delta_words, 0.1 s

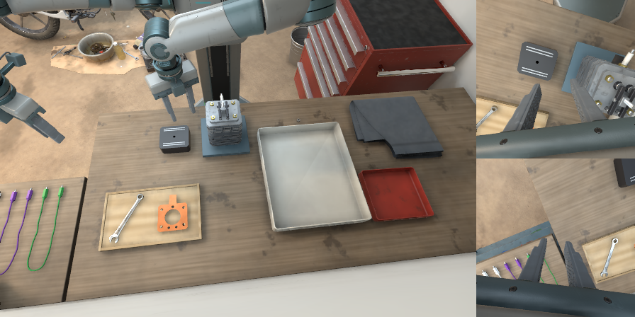R -514 586 355, 0 100 0, 91 0 -41, 33. L -164 621 466, 0 100 -1, 86 0 50, 55. Base. Camera 813, 2 90 44, 100 -2 0

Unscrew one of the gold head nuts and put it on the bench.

R right 0 tipaway 0 L right 65 up 45 tipaway 1 ccw 16 close 29 B500500500
